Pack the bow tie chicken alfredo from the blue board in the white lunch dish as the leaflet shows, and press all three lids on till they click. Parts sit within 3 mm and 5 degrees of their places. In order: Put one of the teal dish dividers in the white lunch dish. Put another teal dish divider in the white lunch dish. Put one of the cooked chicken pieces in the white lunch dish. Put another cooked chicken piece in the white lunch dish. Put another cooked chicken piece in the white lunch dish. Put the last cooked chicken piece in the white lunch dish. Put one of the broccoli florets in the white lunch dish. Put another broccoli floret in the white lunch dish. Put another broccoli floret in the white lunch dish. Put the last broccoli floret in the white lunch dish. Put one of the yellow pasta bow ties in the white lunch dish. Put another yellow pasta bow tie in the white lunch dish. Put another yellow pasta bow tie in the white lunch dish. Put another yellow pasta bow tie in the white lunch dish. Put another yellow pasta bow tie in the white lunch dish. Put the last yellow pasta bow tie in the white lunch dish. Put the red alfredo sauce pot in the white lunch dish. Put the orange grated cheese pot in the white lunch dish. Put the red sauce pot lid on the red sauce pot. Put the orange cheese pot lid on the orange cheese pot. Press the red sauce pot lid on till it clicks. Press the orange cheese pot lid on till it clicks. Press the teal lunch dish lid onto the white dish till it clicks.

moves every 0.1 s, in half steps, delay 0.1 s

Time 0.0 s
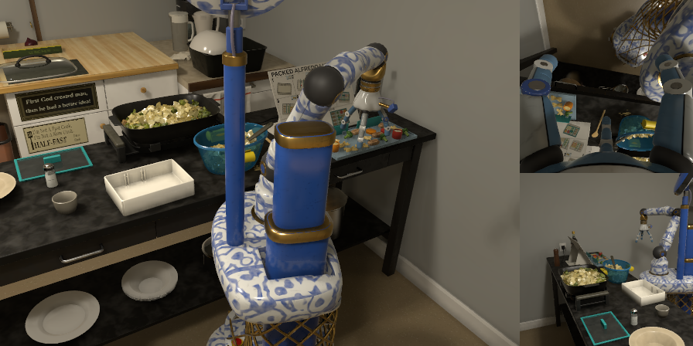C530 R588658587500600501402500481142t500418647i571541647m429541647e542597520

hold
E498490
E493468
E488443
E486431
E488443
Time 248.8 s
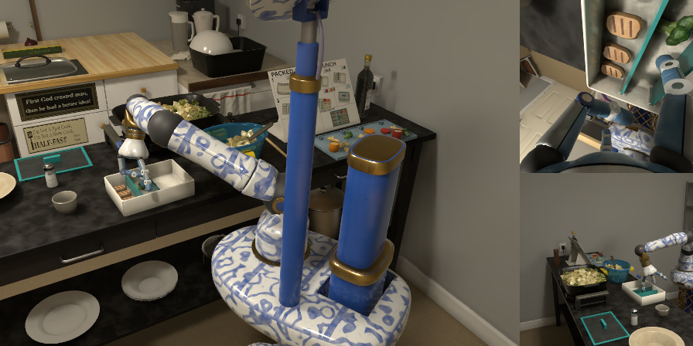C530 R403700566489592461596520520128t500529603i571541646m409552634e445627519

R499530502
R498514506t500500501
R495504509t500500503
R492500509t500500504
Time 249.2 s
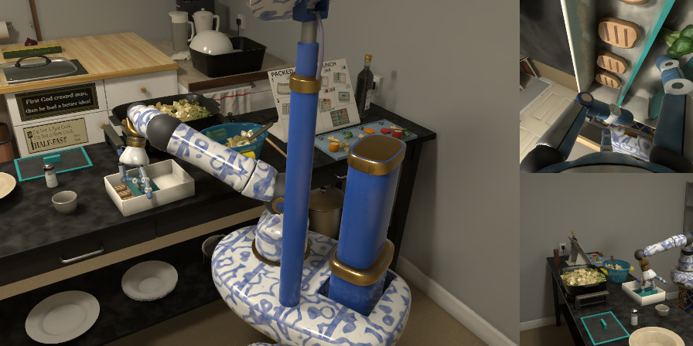C530 R403704567489592461596520520128t500529604i571541646m409552634e445629520

R491500511
R491498511
R492498509
R496500507
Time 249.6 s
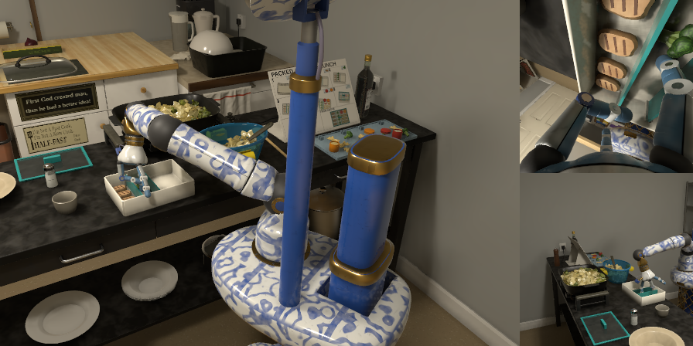C530 R401704569489592461596520520128t500528607i571541646m409552634e445631523

Rt500500501
R501500498
R504500495e496502489
R503498497
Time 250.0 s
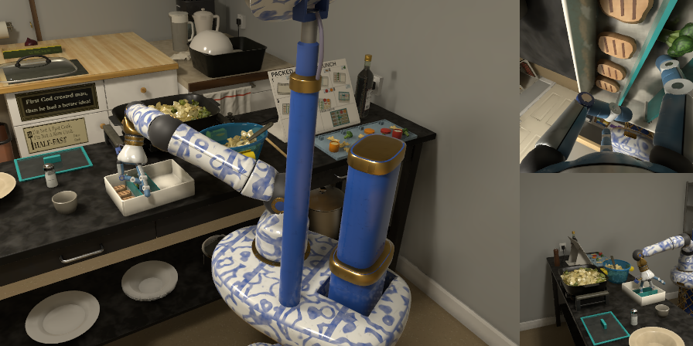C530 R401704569489592462596520520128t500528608i571541646m409552634e445631522

hold
hold
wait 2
R487500497
R475500495
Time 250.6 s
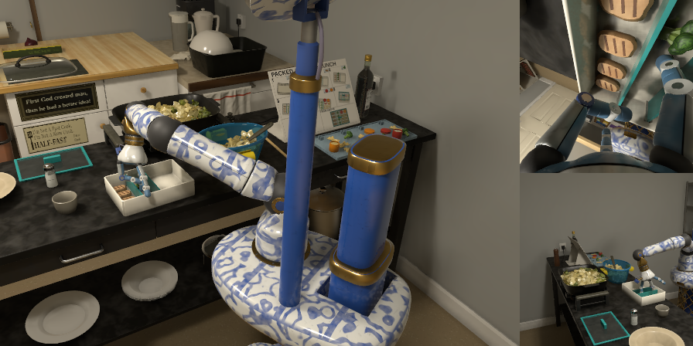C530 R401704569489592462596520520128t500528608i571541646m409552634e444632522

R479500500
R489500509
R497500513
R497500513
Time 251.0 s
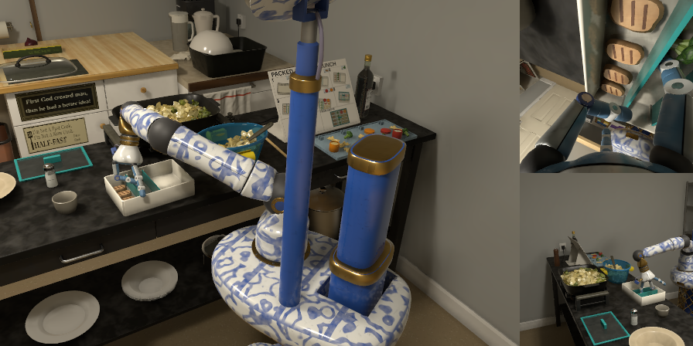C530 R397704570489592461596520520128t500528608i571541646m409552634e444634525

R495500512
R497500513
hold
hold
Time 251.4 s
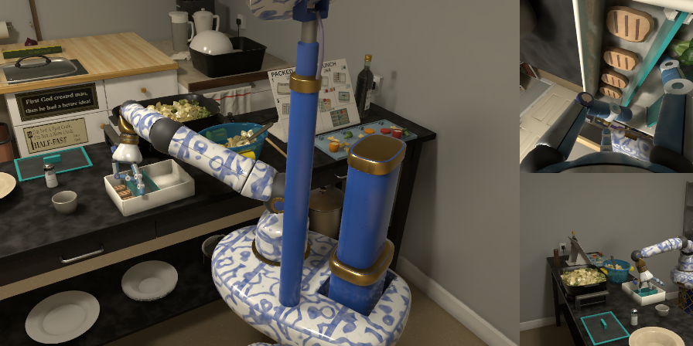C530 R396704572489592461596520520128t500528608i571541646m409552634e445635528

R500498497
R501500496
hold
hold
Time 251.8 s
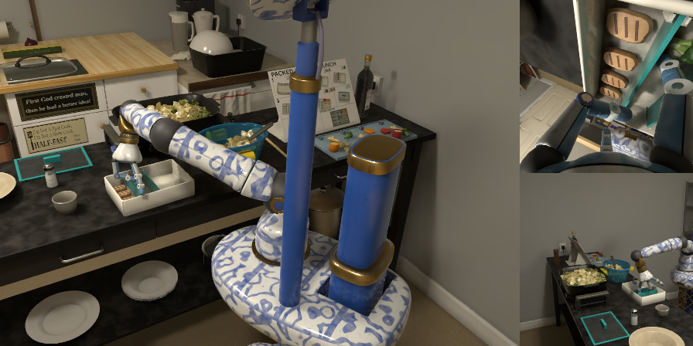C530 R396704572489592461596520520128t500528608i571541646m409552634e445635527

R500498500
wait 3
R496500499
R490500499
R489500504
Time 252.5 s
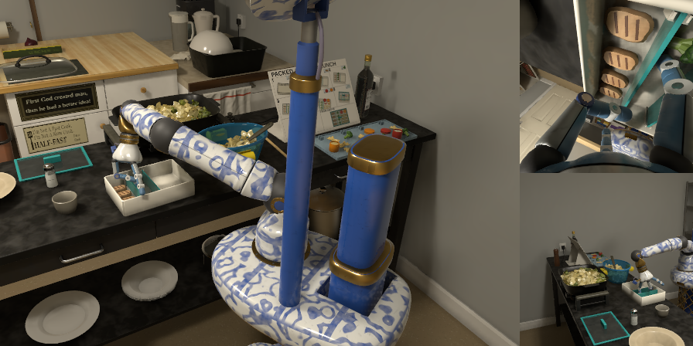C530 R396704572489592461596520520128t500528608i571541646m409552634e445635527

R491500511
hold
hold
hold
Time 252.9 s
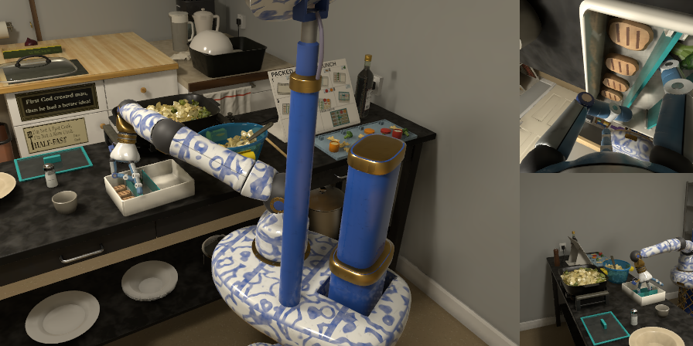C530 R394704573489592461596520520128t500528608i571541646m409552634e445637529

R503492497
R503464497
R501434496
R501430498
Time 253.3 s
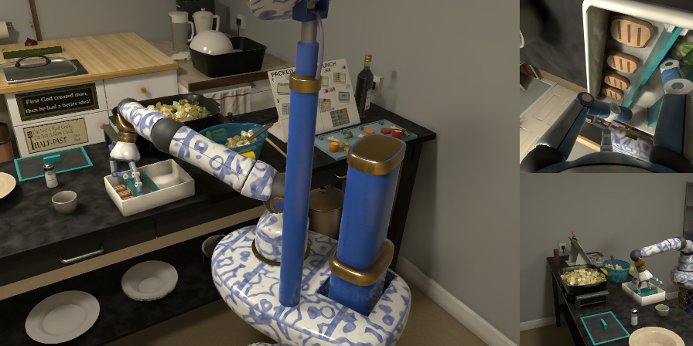C530 R394699572489592461596520520128t500528608i571541646m409552634e446633529

R500446500
R499470502500500500500
R500488500
hold
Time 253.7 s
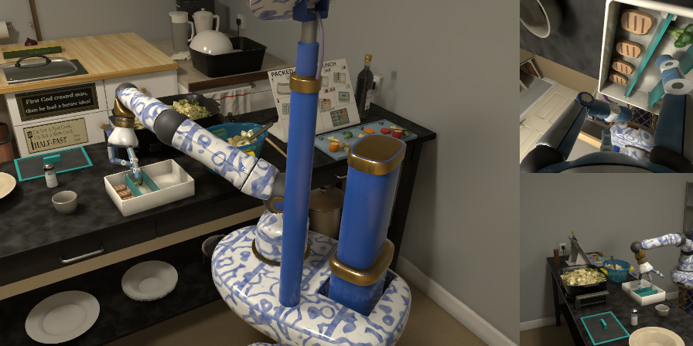C530 R394690572489592462596520520128t500528608i571541646m409552634e448630529

hold
hold
R508496499506482500500e496504492
R520490498514462499500
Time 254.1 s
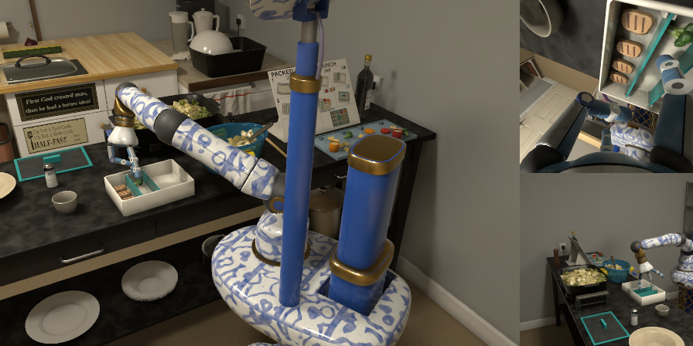C530 R395690572490592463595520524128t500528608i571541646m409552634e447630529

R522488495520448498500
R524488494520442498500
R522490495521440500500
R524490497521440502500e492480444
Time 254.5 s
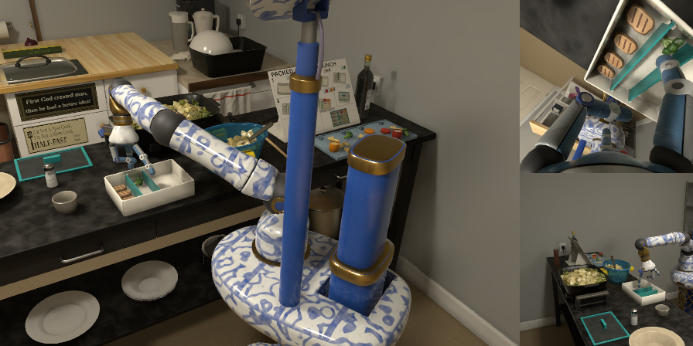C530 R400688572503597475577513562128t500528608i571541646m409552634e446627522

R522488495522438505500e497474435
R522490495522438508500e504468433
R525490495521440510500e512460437
R528490495518444510500e518458442
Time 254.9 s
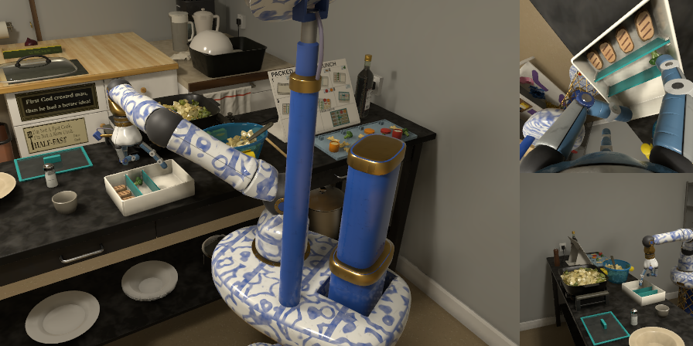C530 R406685572503600494537504593128t500528608i571541646m409552634e447620508

R524490497514458509500e515466458
R517492499509472505500
R508496499503484503500
hold
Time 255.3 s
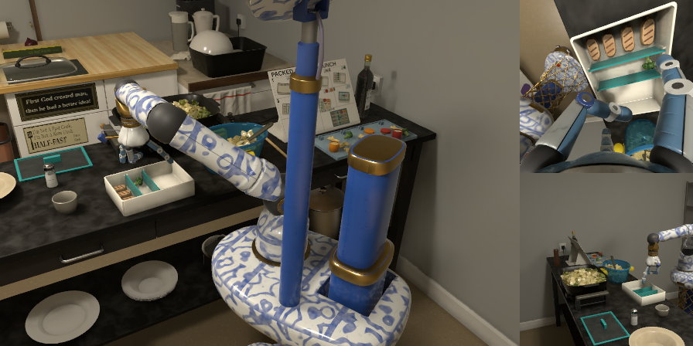C530 R409684571500600500519500598128t500528608i571541646m409552634e450614502

hold
hold
hold
B503498498
B511489492
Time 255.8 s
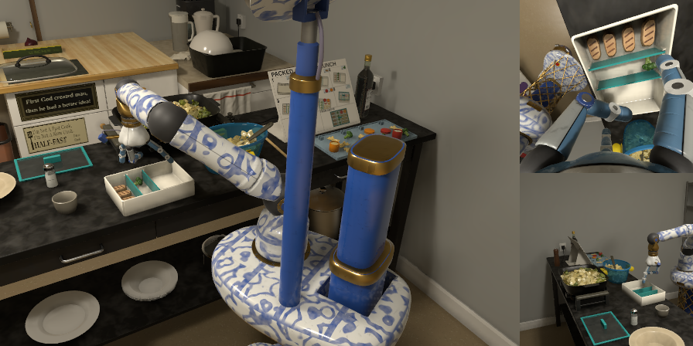C530 R409684572500600500519501598128t500528608i571541646m409552634e450614503

B520479484
B525473479
B524475480
B517482486
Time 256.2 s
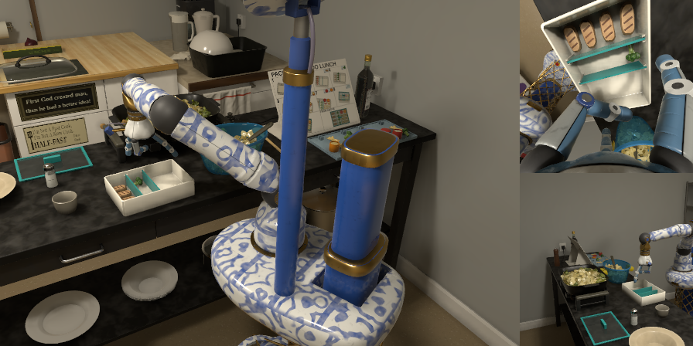C530 R411684590500600499524501597128t500528608i571541646m409552634e449614520

hold
hold
hold
hold
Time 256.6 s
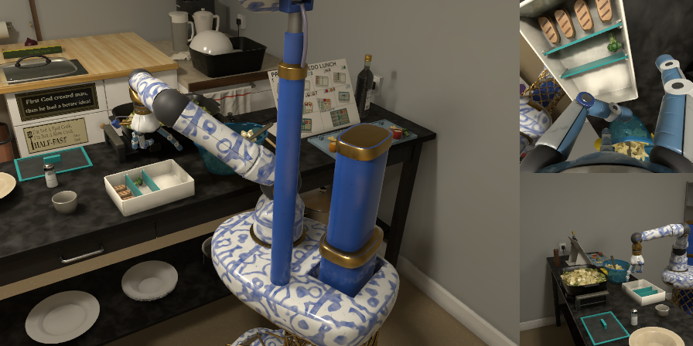C530 R412684596500600499525501597128t500528608i571541646m409552634e449614524

hold
hold
hold
hold
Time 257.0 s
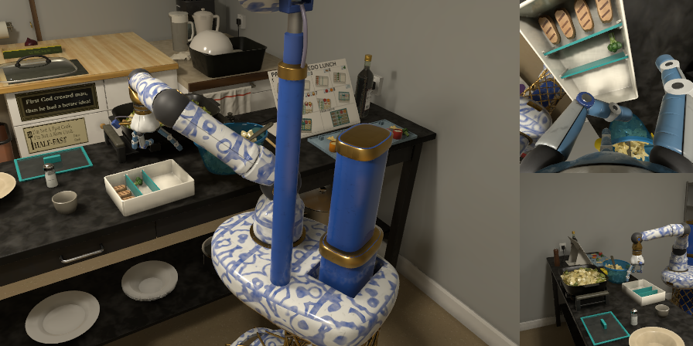C530 R412684596500600499526501597128t500528608i571541646m409552634e449614524

R504504508495478494500
R508508516488456486500
R510512520487444480500
R510512517488438476500
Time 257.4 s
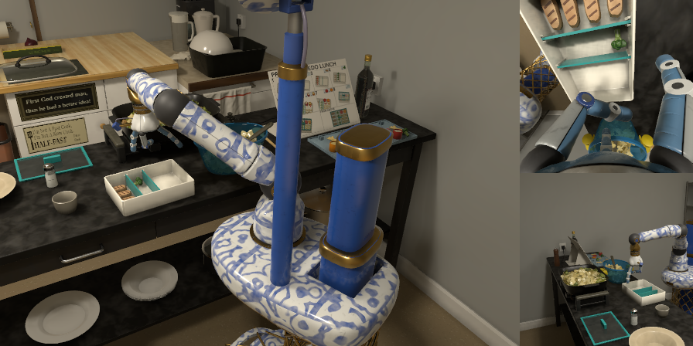C530 R414686599509599495500505600128t500528608i571541646m409552634e448617531

R509510514489434474500
R510510517492434474500e485538524
R510510517496436475500
R509512514501440476500
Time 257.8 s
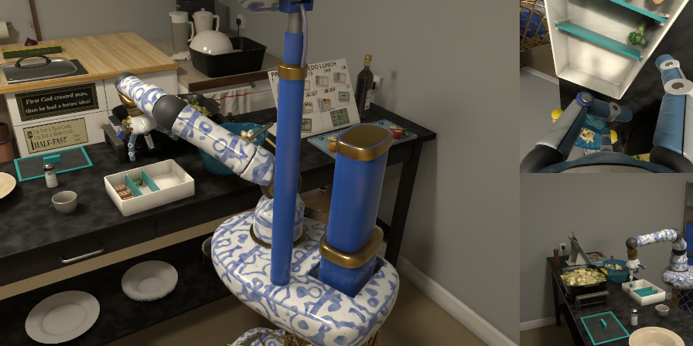C530 R417688602530595499455515588128t500528608i571541646m409552634e445625536

R509510512503452480500
R507506510503466485500
R505504506502482491500
hold
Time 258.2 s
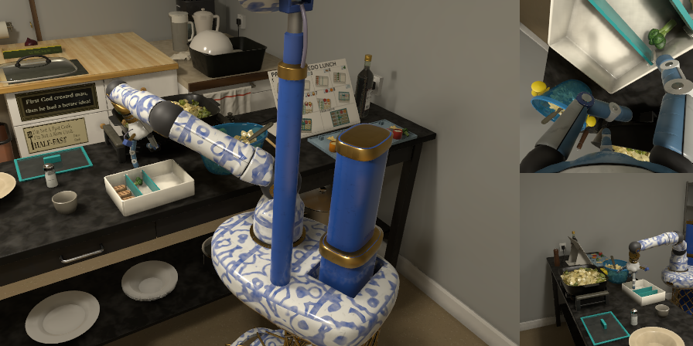C530 R418689605540591510436520574128t500528608i571541646m409552634e444627534

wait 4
R500500500
hold
R502500501
R502500501
hold
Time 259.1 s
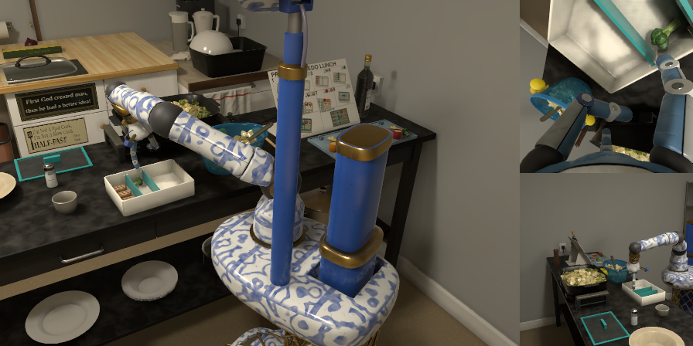C530 R419689605540591510436520574128t500528608i571541646m409552634e444627534

hold
R499524502500498503500
R496544502
R497540500499500502500
R500524500
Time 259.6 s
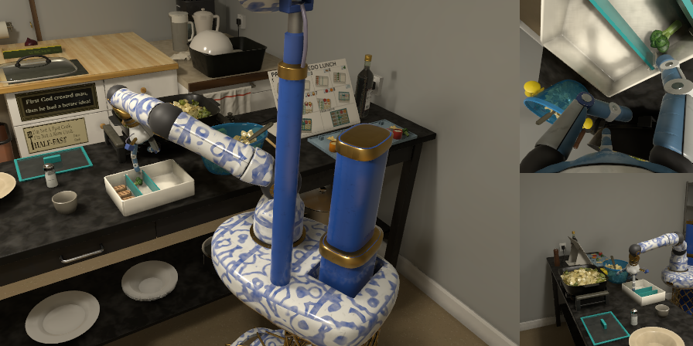C530 R418695605539592510435519573128t500528608i571541646m409552634e443629534

R500514500
R500510500
R500506500
Ri499501501
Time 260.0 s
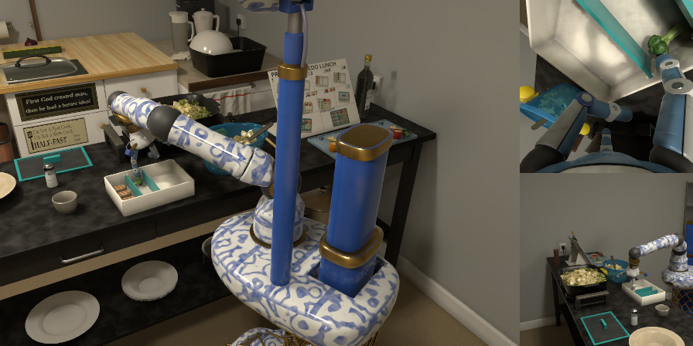C530 R418698605538592510435519573128t500528608i572540646m409552634e442629534

hold
R500496500i498502501
R500478500e501498498
R500460500i498502500e504490501
R500460500i499500499e506488502
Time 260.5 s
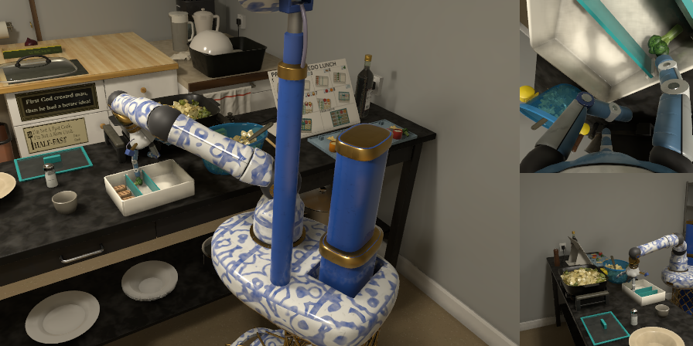C530 R418696605538592510435519573127t500528608i570542647m409552634e443628534

R502470501i501499499e505490504
R502484501
hold
hold
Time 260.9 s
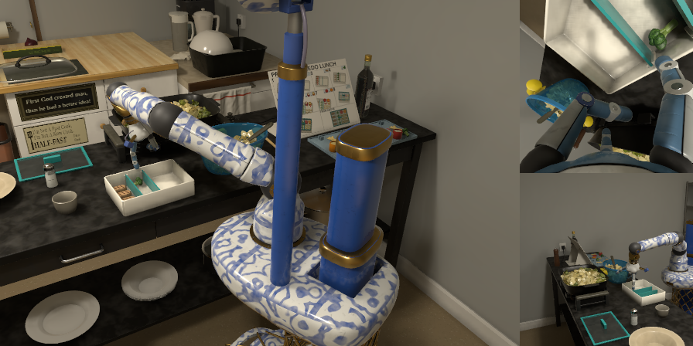C530 R418690605538592510435519573127t500528608i570541647m409552634e444627534

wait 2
R498522499
R498542499
R498538499
R500522500
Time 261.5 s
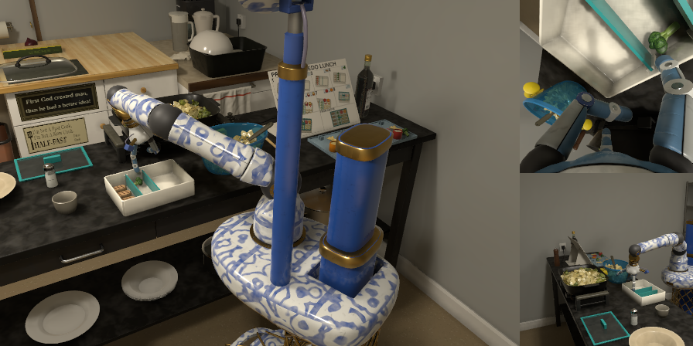C530 R418696605539592510435520574127t500528608i570541647m409552634e443629534

R500512500
R500510500
Ri501500500
Ri501501500
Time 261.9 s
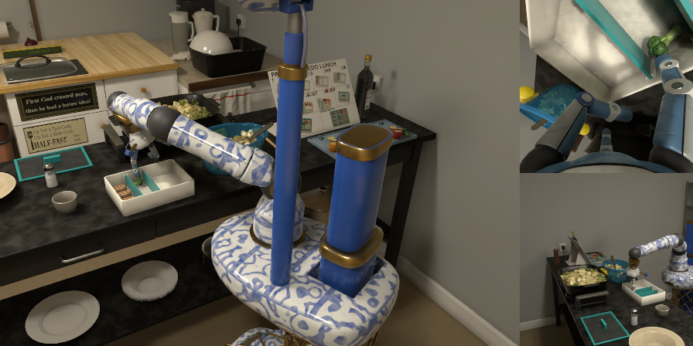C530 R418699605538592510435519573127t500528608i571540647m409552634e442630534

Ri501502500
R500496500
R500478500i499502500
R502460501i498502500
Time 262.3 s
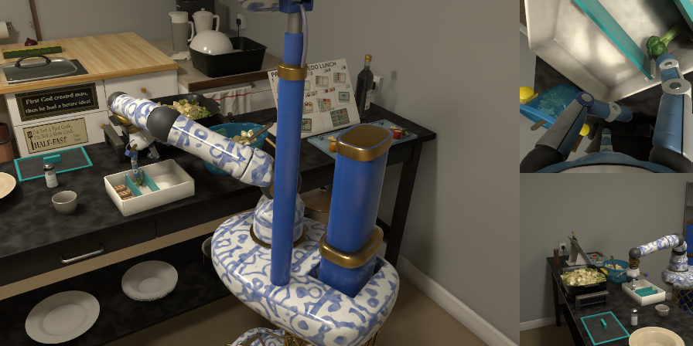C530 R418697605538592510435519573128t500528608i572542647m409552634e443629534

R502458501i498500500
R502468501i500499500
R500482500
Ri501499500
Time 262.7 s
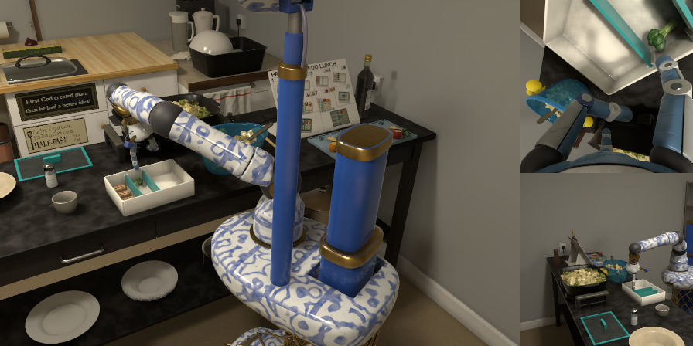C530 R418690605538592510435519573128t500528608i571542647m409552634e444626534

hold
hold
hold
R504468501495514516500
R509436502493530532500e531446508
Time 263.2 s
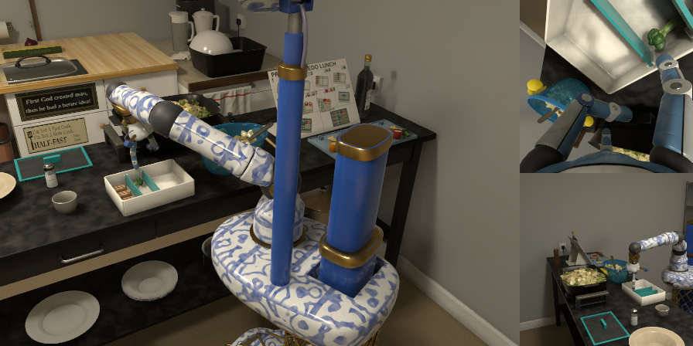C530 R418688605535593508437518575128t500528608i571541647m409552634e445624535

R513420502495542544500e543428499
R510424500498544546500e548422488
R510434500499534539500e545434486
R509448502500524527500
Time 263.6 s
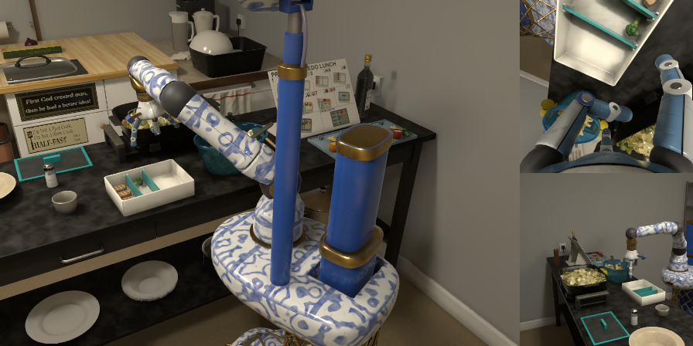C530 R420672605506600499458503590128t500528608i571541647m409552634e454609533

R504472501500512513500
hold
hold
R500500500500500500500
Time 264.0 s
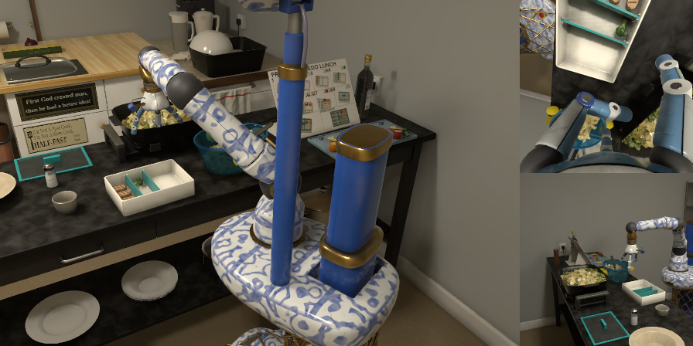C530 R420669605500600499463501593128t500528608i571541647m409552634e457606533

R500500500
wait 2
Ri497498500m511494508
R500500500i483490505m516491511
Ri480489506m518490511
Ri480489504m519489509
